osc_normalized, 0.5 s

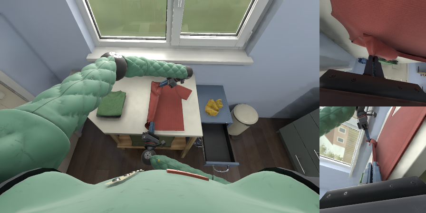R 512 47 819, 100 -6 -3, -5 -57 -82, 3. L 813 -14 860, 3 79 -61, -100 4 0, 4. Base. Head 0 57. Camera 132 -2 1637, 53 0 -85, 0 -100 0

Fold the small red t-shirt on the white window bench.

[-0.005, -0.018, -0.036, 0.119, -0.013, 0.006, 0.98, 0.001, 0.016, -0.069, 0.022, 0.003, 0.001, 0.99, 0.000, 0.000, 0.000, 0.000, 0.000]
